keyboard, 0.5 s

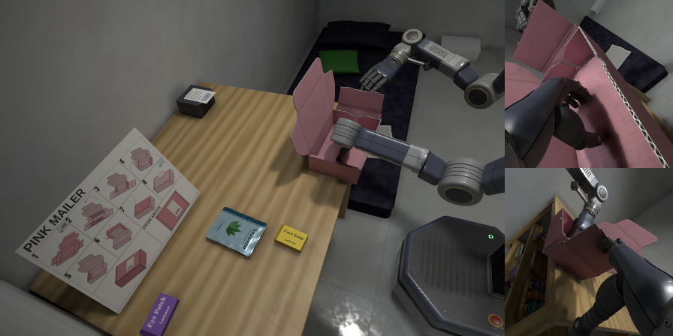R 340 757 943, -52 83 -22, -50 -50 -70, 96, tips 15 -36 107, 21 130 106, 4 131 108, -13 131 104, -31 125 83. L 200 815 734, -18 98 12, -47 2 -88, 59, tips 15 -10 124, 21 -84 125, 4 -84 125, -13 -85 121, -27 -87 110. Base. Camera 1613, -10 76 65, 99 14 0

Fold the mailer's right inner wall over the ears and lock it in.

R> a15 r11 s8 i2 q3 l1 thumb 0 12 9 index -1 -13 11 middle 0 -11 10 ring 0 -12 10 little 3 -10 11 L> z3 index -1 -1 0
